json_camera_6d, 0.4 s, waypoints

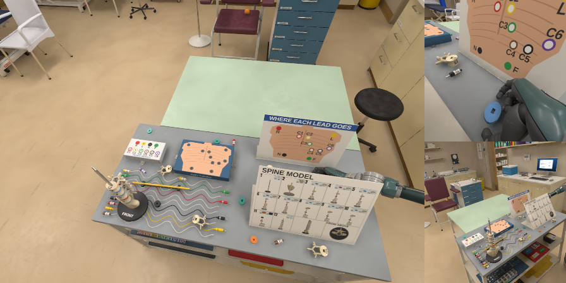R 498 195 1012, -46 60 65, -22 -79 57, 42, tips 17 7 118, 15 85 118, 6 44 75, -10 40 66, -21 39 60. Base. Camera 969, -5 -58 -82
{"arm": {"position": [0.498, 0.195, 1.012], "rotation": [-0.858, -0.116, -0.500, -0.224, -0.792, 0.568], "gripper": 0.042, "thumb": [0.017, 0.007, 0.118], "index": [0.015, 0.085, 0.118], "middle": [0.006, 0.044, 0.075], "ring": [-0.010, 0.040, 0.066], "little": [-0.021, 0.039, 0.060]}, "base": [0.000, 0.000, 0.000]}

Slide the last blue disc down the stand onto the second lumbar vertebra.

{"arm": {"position": [0.493, 0.203, 1.022], "rotation": [-0.860, -0.113, -0.498, -0.224, -0.793, 0.566], "gripper": 0.029, "thumb": [0.016, 0.017, 0.106], "index": [0.016, 0.077, 0.108], "middle": [0.006, 0.044, 0.074], "ring": [-0.010, 0.040, 0.066], "little": [-0.021, 0.039, 0.059]}, "base": [0.000, 0.000, 0.000]}
